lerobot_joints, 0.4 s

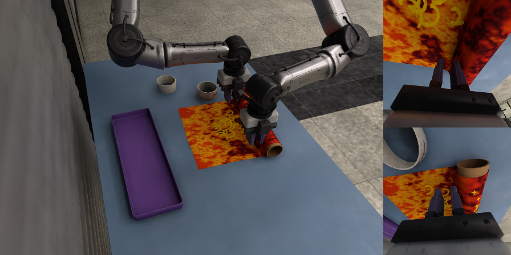R joints 51 5 -103 104 49 -87 85, 265 84 51, 0 0 -100, -34 94 0, 18. L joints 37 31 -64 97 46 -89 75, 454 147 46, 0 0 -100, -33 94 0, 18. Torso joints 467. Camera 1127 4 706, -73 -5 -68, -6 100 0
{"right_j1.pos": 51.1, "right_j2.pos": 4.6, "right_j3.pos": -102.6, "right_j4.pos": 104.1, "right_j5.pos": 48.7, "right_j6.pos": -86.6, "right_j7.pos": 85.3, "right_grip.pos": 19, "left_j1.pos": 37.0, "left_j2.pos": 31.0, "left_j3.pos": -63.6, "left_j4.pos": 97.1, "left_j5.pos": 46.4, "left_j6.pos": -89.3, "left_j7.pos": 75.2, "left_grip.pos": 19, "t1.pos": 467.1}

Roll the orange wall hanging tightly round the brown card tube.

{"right_j1.pos": 52.2, "right_j2.pos": 2.3, "right_j3.pos": -100.7, "right_j4.pos": 105.2, "right_j5.pos": 50.6, "right_j6.pos": -89.7, "right_j7.pos": 86.7, "right_grip.pos": 12, "left_j1.pos": 37.7, "left_j2.pos": 35.7, "left_j3.pos": -62.6, "left_j4.pos": 104.1, "left_j5.pos": 49.3, "left_j6.pos": -92.2, "left_j7.pos": 76.9, "left_grip.pos": 13, "t1.pos": 466.0}
